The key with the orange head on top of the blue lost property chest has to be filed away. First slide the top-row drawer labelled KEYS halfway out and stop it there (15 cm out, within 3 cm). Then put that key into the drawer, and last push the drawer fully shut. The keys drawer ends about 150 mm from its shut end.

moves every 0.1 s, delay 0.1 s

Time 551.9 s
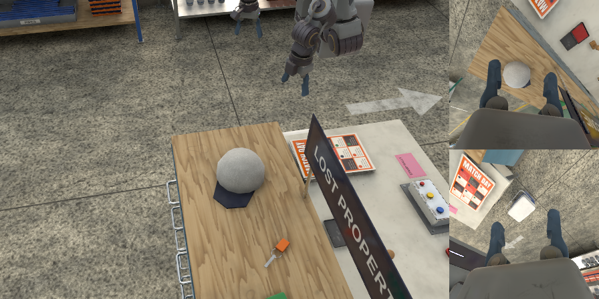C547 R523692573504600492406507535072e539622634 L556691495497600500562502422072e582611548

hold
B502500501
B507500504
B513499509
B521499514
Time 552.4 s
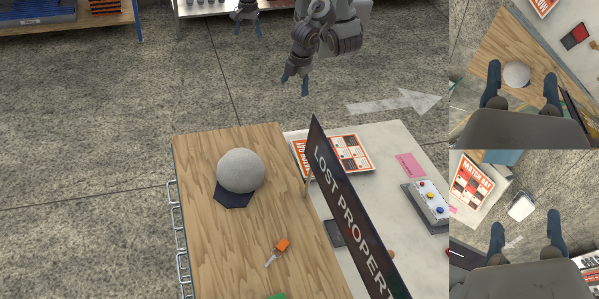C547 R521692572504600492406507534072e536622633 L554691494497600500563502422072e580611547

B528499518
B535499522
B540499526
B546499530
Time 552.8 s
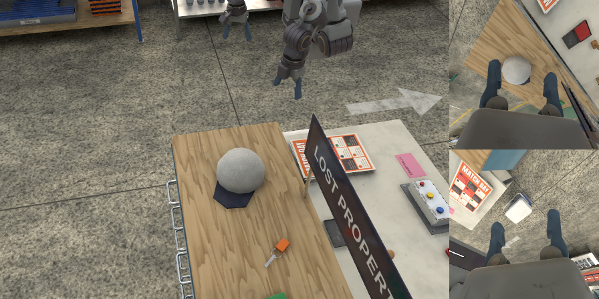C547 R511692566504600492404507529072e525622628 L548691490496600500567502426072e572611545

B551499533
B557498536
B561498539
B565499542
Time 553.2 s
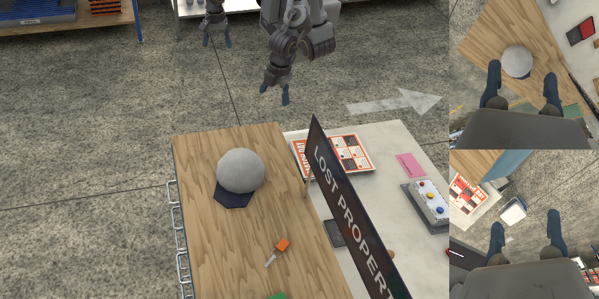C547 R492692553505600493402507519072e501622617 L537691482496600500574502433072e556611539

B568500544
B571500546
B573499547
B574499548
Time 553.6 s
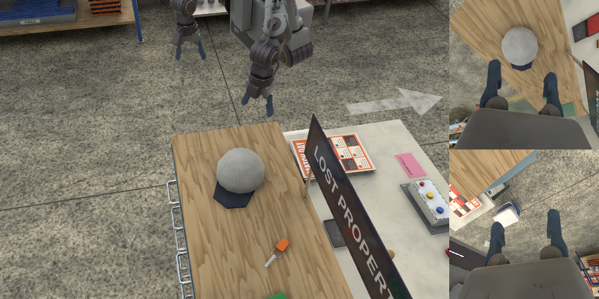C547 R467692530506600493400507504072e463622593 L521691467496600499583503444072e530611524

B575499548
B575499548
B575499548
B573500548
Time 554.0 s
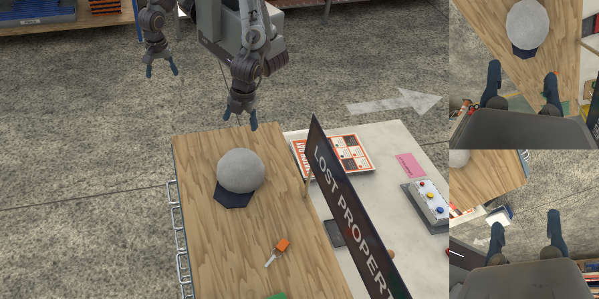C547 R448692509507600494401507492072e441622574 L510691452497600499589503455072e515611513

B571500546
B569499544
B566499542
B562499540
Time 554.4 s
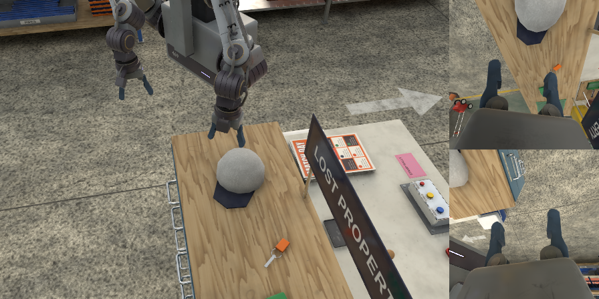C547 R430692480508600495403506477072e410622540 L500691434497600498595503469072e493611492

B557499537
B553499534
B548499531
B542499527
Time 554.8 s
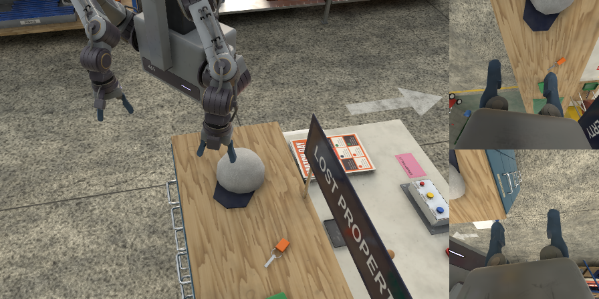C547 R420692459508600496406507468072e394622516 L494691420497600498598503479072e481611477

B535499523
B529499519
B523499515
B516499510
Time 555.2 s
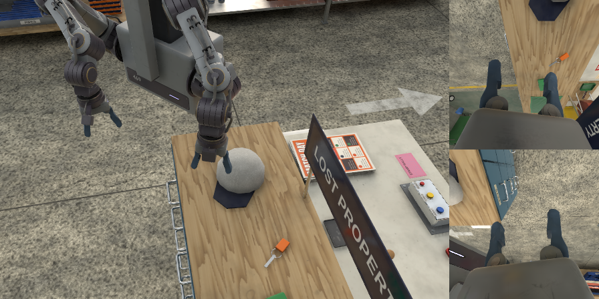C547 R416692448508600497408507463072e387622505 L492691412497600498599502484072e477611470

B508499506
hold
hold
hold
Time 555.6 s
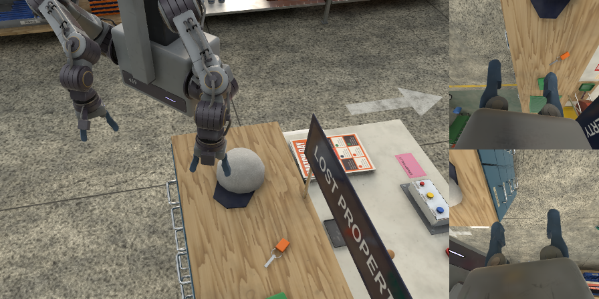C547 R415692445509600497408507461072e385622500 L491691411497600498599502486072e475611467

hold
R502508502501501497478 L505507499502502499476
R504517504502501494500 L510515497505504497500
R507530506504502490500 L518527495509507495500
R509541508505503487500 L524536493512510493500
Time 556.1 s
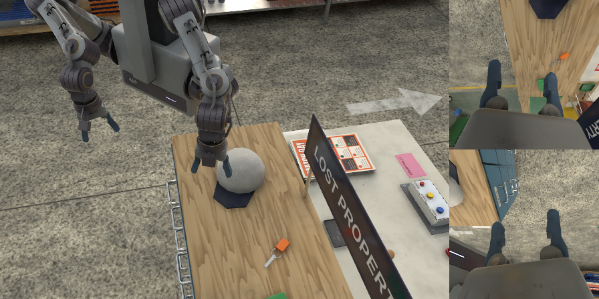C547 R416695446512599498408511462064e381625498 L493694410499600501599501483069e475612461

R511550509507504483500 L531543491514513492500
R513556510508505481500 L534546490515514491500
R514559511508505479500 L536547489516515490500
R515561510508505479500 L536546489517515490500
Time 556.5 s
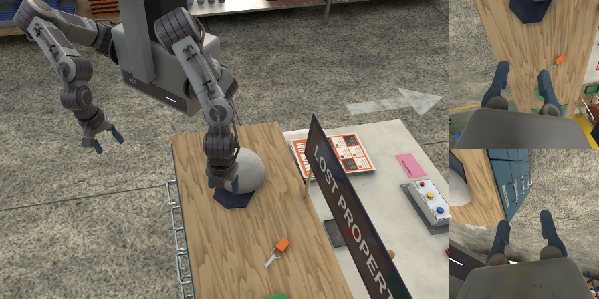C547 R419711448530595505410530468050e370638493 L503708407509598517595497469048e474619441

R515561510508505479500 L537543489517515489500
R516561509507504479500 L537541488517515489500
R516561508507504478500 L536538487516515489500
R516561507507504478500 L536537487516515489500
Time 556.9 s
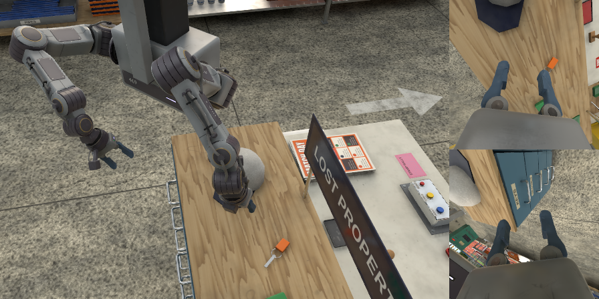C547 R424729451550586510418551475050e364652489 L513721404522592531589494455048e474629427

R515561506507504478500 L535534486517514489500
R515560506507504479500 L535532486517514489500
R514556505506504480500 L535529485517514489500
R513550504505503483500 L535527485517514489500
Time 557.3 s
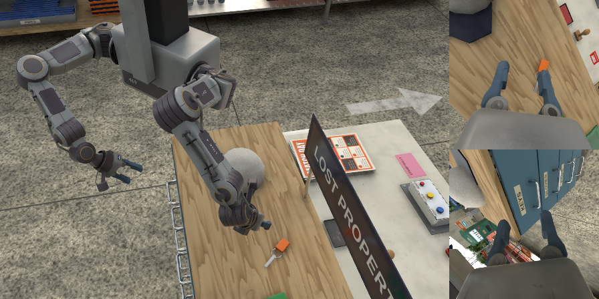C547 R430751453572568514434573484050e362679486 L526733399541580545578494438048e474651413

R510538502503502486500 L532523485516514490500
R507528501502502490500 L529519486514513491500
R504516500 L522514488511510493500
L516510491508507495500
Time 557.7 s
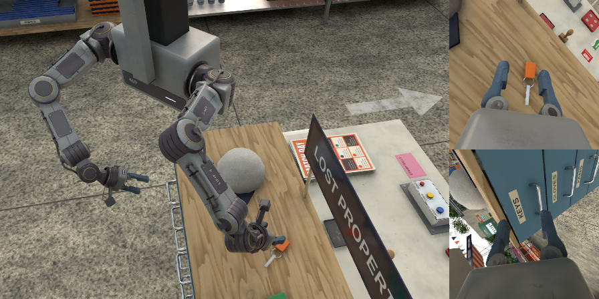C547 R433764454582555515446584489050e365691487 L537741394556565551568499427048e476667408

L509505495504504497500
R500500500500500500500
R499500500 L501501499500501499500
hold
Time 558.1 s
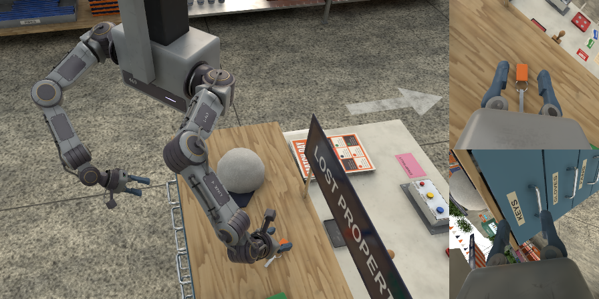C547 R434765454583554515447584490050e366692487 L540742392560561552565500424048e477670408

hold
hold
R504507504500500500479
R509515509
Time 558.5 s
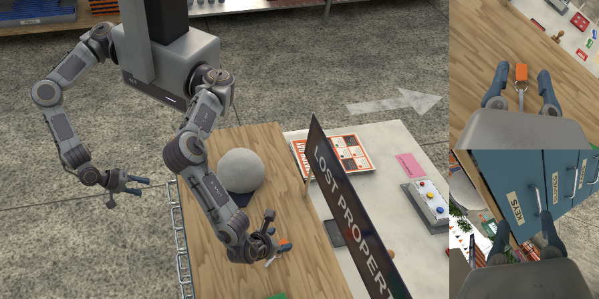C547 R433765455583554515447584490049e366692487 L540743392561561551564500423048e477671408

R516526516
R520535520
R523540524
R524541524
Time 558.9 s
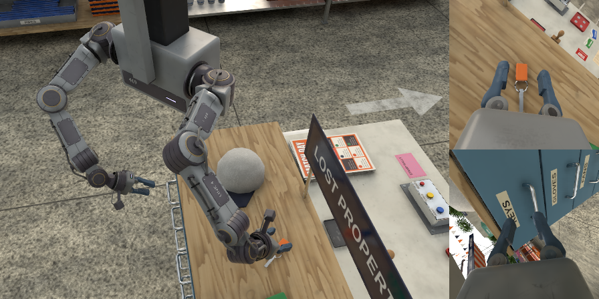C547 R439775460583554515447584490029e369699487 L540743392561561551564500423048e477671408

R523536521
R522530516
R521523510
R521518507
